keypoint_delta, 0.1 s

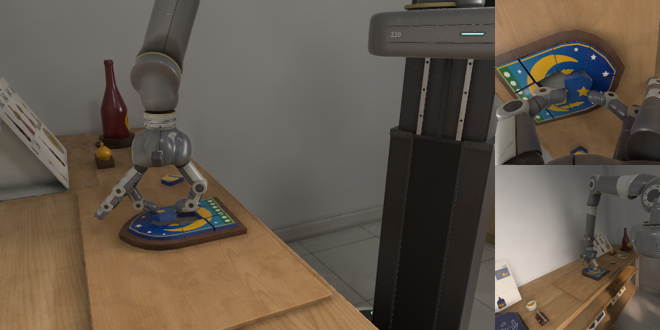R -171 341 750, -2 100 0, -100 -2 -6, 35, tips 0 -31 158, 30 120 161, 0 27 160, -30 116 165. Camera 387, 0 31 95, 100 1 0

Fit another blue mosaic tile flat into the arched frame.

R500500497485500506514501507t500504498i500500500m500493497r500505496
